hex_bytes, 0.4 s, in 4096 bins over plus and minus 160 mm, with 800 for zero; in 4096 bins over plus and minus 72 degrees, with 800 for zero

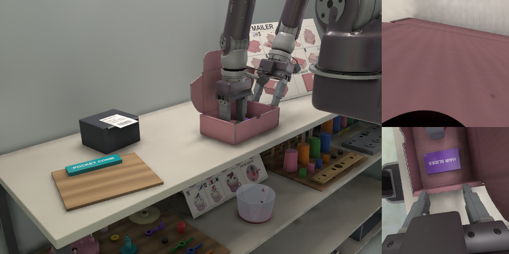R 221 336 1090, -32 89 -31, -70 0 72, 60. L 110 364 985, 0 100 -1, 73 1 69, 56. Base. Camera 404, -1 36 93, 100 3 0

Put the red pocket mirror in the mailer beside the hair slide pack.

8008008008008008005C38017FE8E08008008006B4800800800
